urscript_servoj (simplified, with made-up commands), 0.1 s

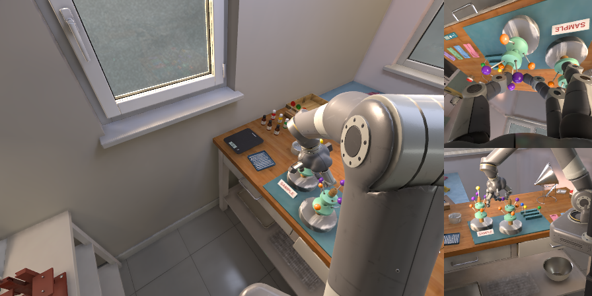R joints -23 23 -8 108 -50 64 -22, 585 12 258, 12 -47 -88, 78 59 -21, 18, tips 0 -23 175, 30 95 177, 0 19 177, -30 98 175. Torso joints 899. Base. Camera 15 189 872, 66 28 -70, 39 -92 0
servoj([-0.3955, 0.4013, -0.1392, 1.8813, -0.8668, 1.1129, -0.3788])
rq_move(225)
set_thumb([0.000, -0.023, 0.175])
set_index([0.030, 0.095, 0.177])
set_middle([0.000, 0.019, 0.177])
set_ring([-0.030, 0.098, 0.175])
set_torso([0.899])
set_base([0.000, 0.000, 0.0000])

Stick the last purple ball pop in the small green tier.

servoj([-0.3925, 0.4078, -0.1402, 1.8871, -0.8662, 1.0974, -0.3696])
rq_move(249)
set_thumb([0.000, -0.015, 0.172])
set_middle([0.000, 0.007, 0.173])
set_ring([-0.030, 0.097, 0.175])
set_base([0.000, 0.000, -0.0003])
